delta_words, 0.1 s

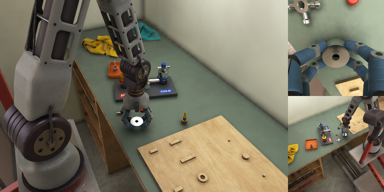R -31 662 644, 0 100 0, 100 0 8, 30, tips 19 -23 146, 18 23 146, -18 24 146, -18 -24 146. Base. Camera 690, 0 64 77, 100 1 0

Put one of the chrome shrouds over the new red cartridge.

R left 1 up 19 away 4 tipaway 0 close 15t500508498i500488497m500487496r500513496 B500500500
